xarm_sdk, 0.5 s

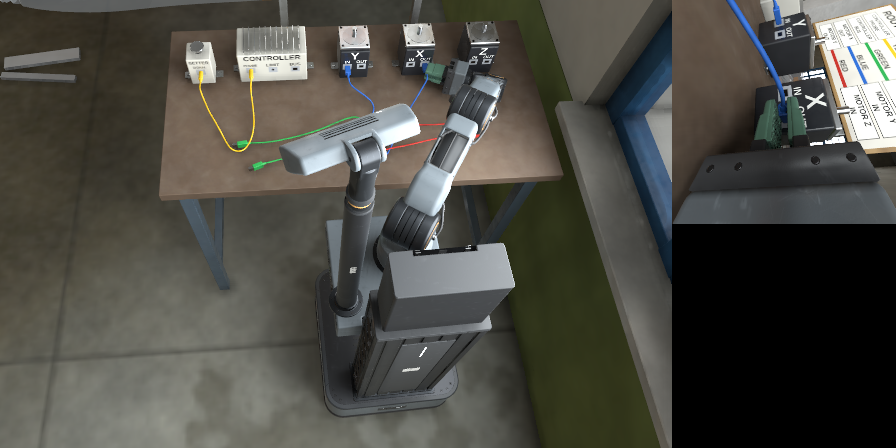R 583 -153 901, 42 91 -1, 2 0 100, 12. Base. Camera -526 280 2163, 45 -7 -89, -11 -99 3
arm.set_servo_cartesian([583.3, -153.3, 900.8, 90.7, -0.8, 155.3])
arm.set_gripper_position(106)
base.move(0.0, 0.0, 0.0)

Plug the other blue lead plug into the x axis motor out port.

arm.set_servo_cartesian([592.7, -153.0, 900.7, 90.6, -0.7, 154.7])
arm.set_gripper_position(0)
base.move(-0.1, 0.0, 0.0)
